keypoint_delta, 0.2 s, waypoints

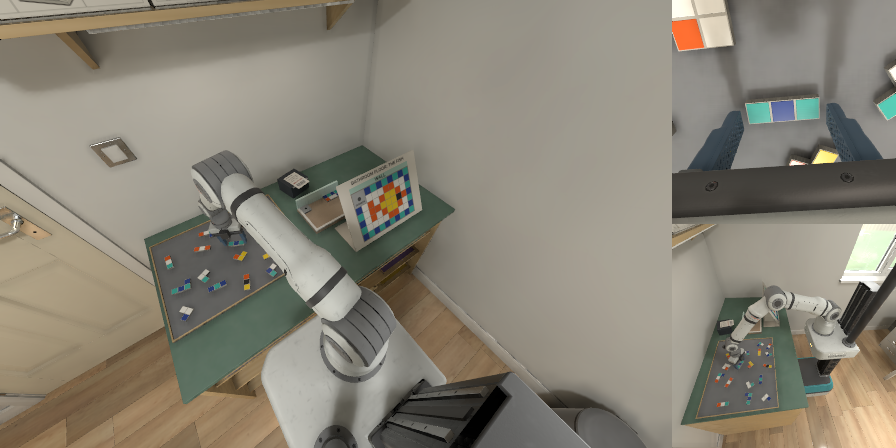R -433 793 546, 1 100 -1, 99 -1 15, 73. Base. Head -36 51. Camera 827, 0 78 63, 100 0 0

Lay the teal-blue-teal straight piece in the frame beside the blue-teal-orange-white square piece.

R500508500500499500500500500 B500500500
